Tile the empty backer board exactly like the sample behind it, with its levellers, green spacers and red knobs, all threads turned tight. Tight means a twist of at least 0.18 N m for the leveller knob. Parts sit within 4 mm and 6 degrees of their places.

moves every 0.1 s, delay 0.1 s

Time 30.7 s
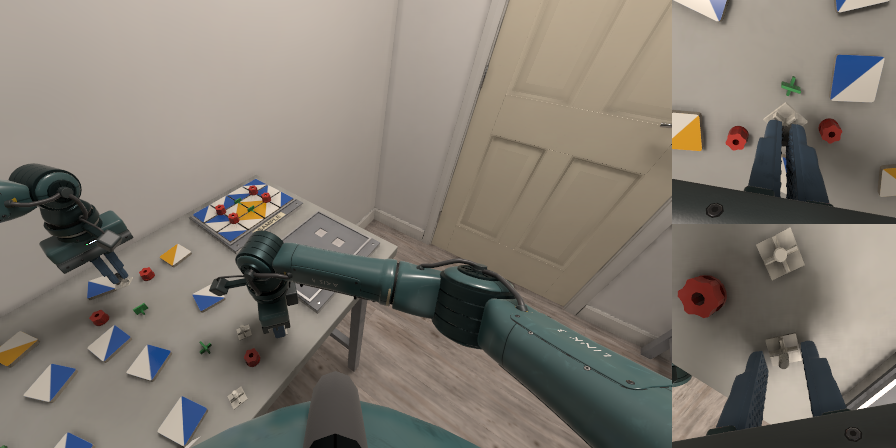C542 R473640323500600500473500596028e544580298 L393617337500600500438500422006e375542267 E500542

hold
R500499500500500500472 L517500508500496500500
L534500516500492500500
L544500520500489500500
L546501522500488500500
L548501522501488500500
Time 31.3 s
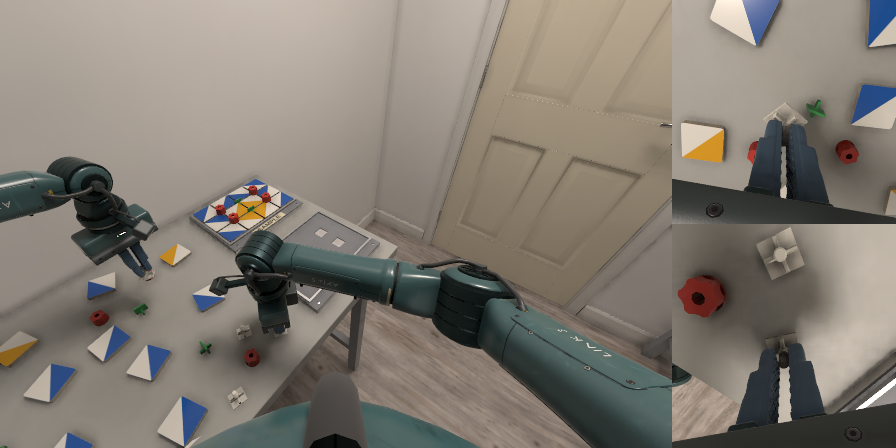C542 R473640323500600500473500596007e544580298 L405617342500600500446500416006e379543275 E500542

R500497500 L548500522501488499500
R500482500 L548500523500488499500e530500531
R500465500e501490506 L548501522500488500500
R501454501500496499500e501485509 L548500523501488501500
R502454502500490499500 L546500521501489500500
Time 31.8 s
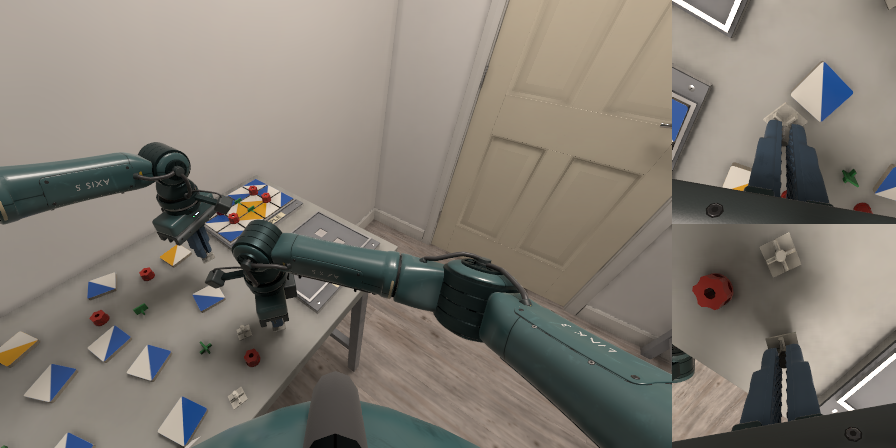C542 R473632323499600500473500596006e544578300 L432618355500600500468500405006e395544293 E500542

R504467506500478500500 L537500517500491499500
R506484509500467500500 L526500512500493500500
R505495509500470500500 L513500506
R503499506500479499500 L504500502
R502500503500488499500
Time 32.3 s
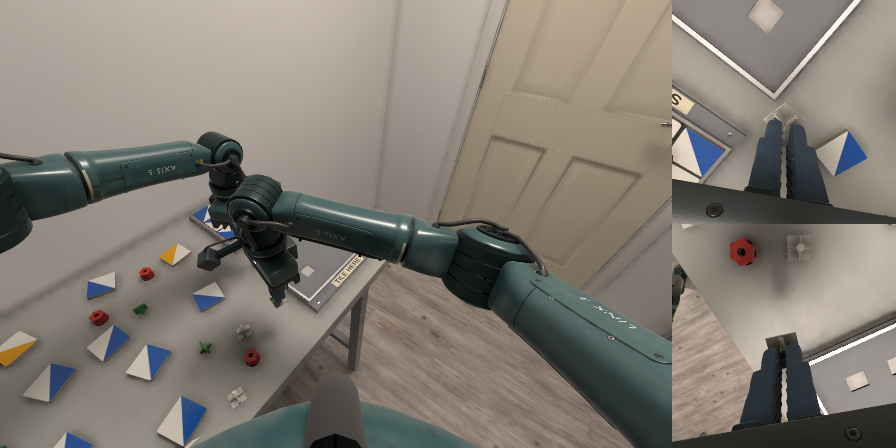C542 R475617327500600500433500574006e546568305 L449617363499600500482500402006e410545302 E500542

hold
hold
hold
B501499500
B507496503
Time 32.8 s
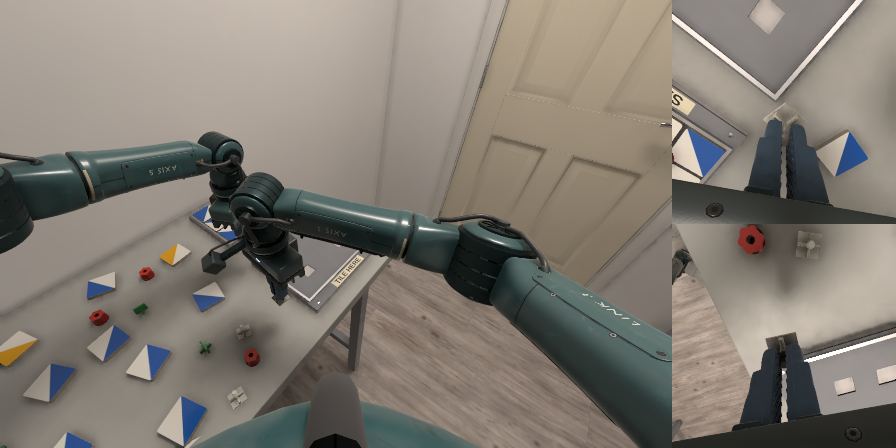C542 R475617327501600500428500569006e547567305 L449617363500600500482500402006e410545302 E500542

B519489508
R500501501 B532481513
B541475517
B546472519
B546472519
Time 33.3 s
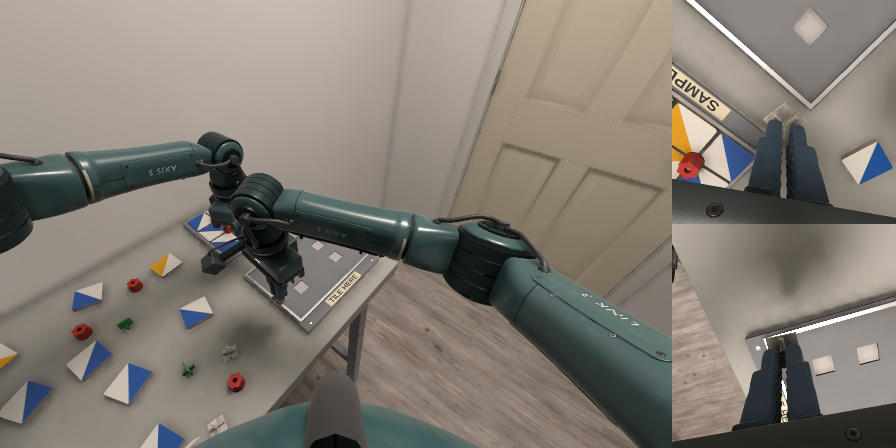C542 R475617327501600500428500569006e545568302 L449617363500600500482500402006e409545300 E500542

B543475518
B535480515
B524486510
B511493505
hold
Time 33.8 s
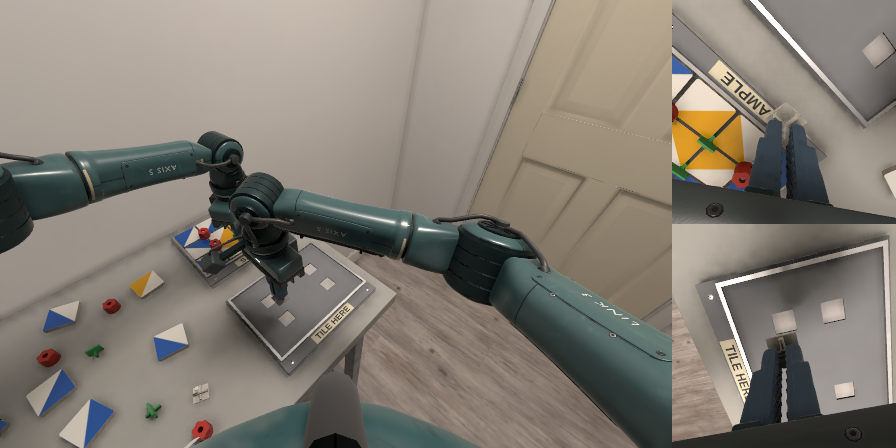C543 R475617327500600500428500569006e546567304 L449617363500600500482500402006e410545301 E500542

hold
hold
hold
hold
hold
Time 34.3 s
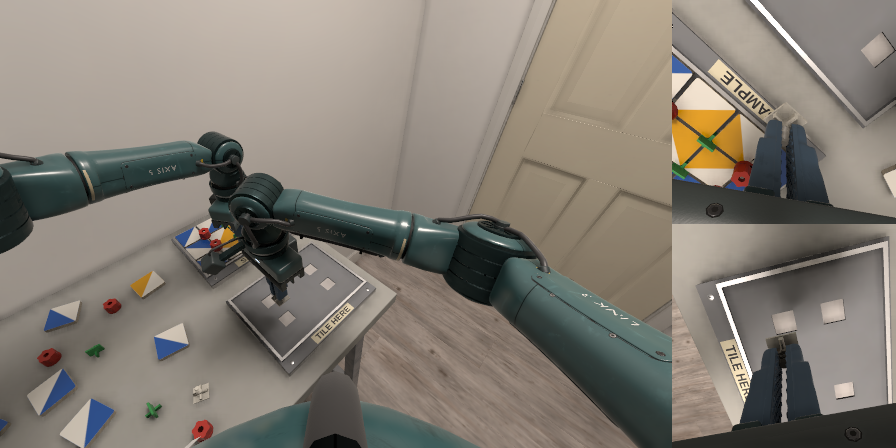C542 R475617327501600500428500569006e546568305 L449617363500600500482500402006e410545302 E500542

R502518501500502500500
R504535503500504501500
R503536503500504501500
R501525501500503500500
R500515499
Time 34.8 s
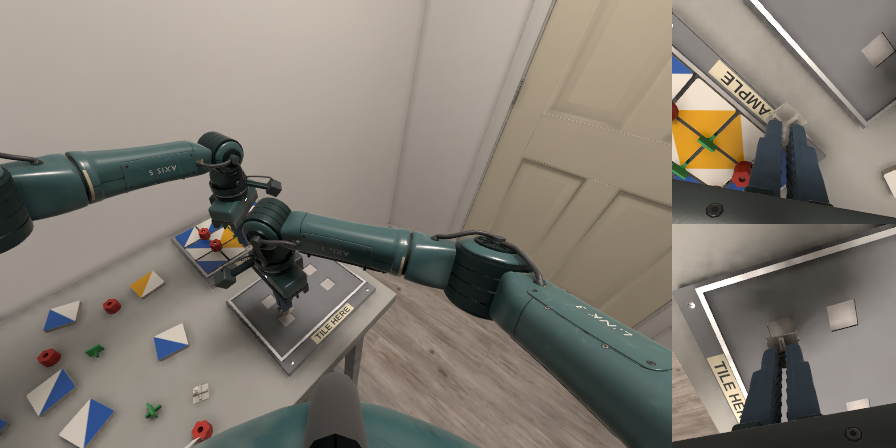C542 R476630328500600500431500573006e547572303 L449617363500600500482500402006e410545302 E500542

R500508500
hold
hold
hold
R499506500500497500500
